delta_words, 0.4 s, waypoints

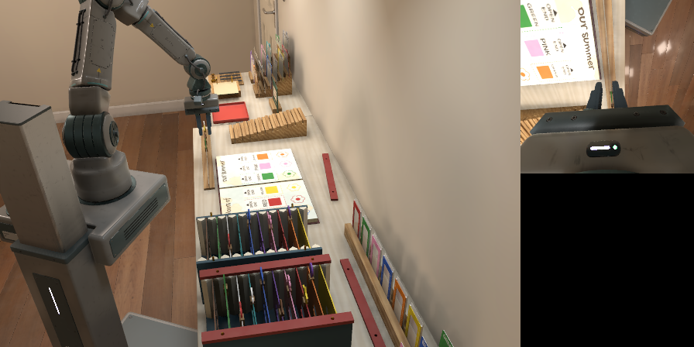R -224 712 1465, 0 100 -1, -99 0 -13, 18. Base. Camera 847, -3 52 85, 100 5 0

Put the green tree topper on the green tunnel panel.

R left 8 down 49 away 19 tipaway 0 B500500500
